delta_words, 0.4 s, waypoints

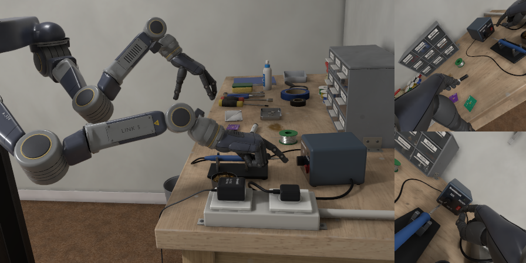R 123 417 852, 36 93 -1, 93 -36 -3, 0, tips 33 78 95, 29 113 121, 5 40 64, -10 37 59, -22 38 54. L -31 312 1211, 0 100 0, -98 0 19, 96, tips 15 12 123, 21 -106 124, 4 -106 125, -13 -107 122, -28 -104 102. Camera 461, -2 34 94, 100 7 0

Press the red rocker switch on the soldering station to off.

R left 47 up 43 away 1 tipaway 0t501500500i500497501m500500500r500500500l500500500 L right 0 tipaway 0
